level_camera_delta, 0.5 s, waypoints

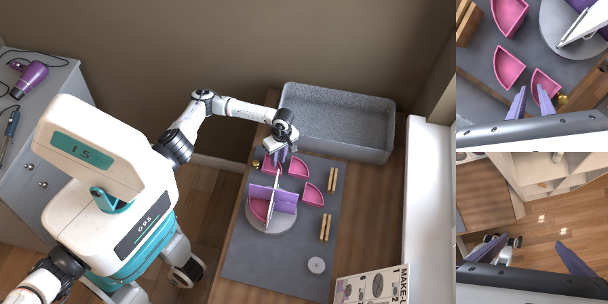R -216 1095 29, 0 100 0, -58 0 -81, 128. L 163 1379 884, 0 100 -1, -86 0 -51, 28. Base. Camera 1418, -2 83 56, 100 2 0

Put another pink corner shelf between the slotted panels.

R500500500 L502495499500500500472
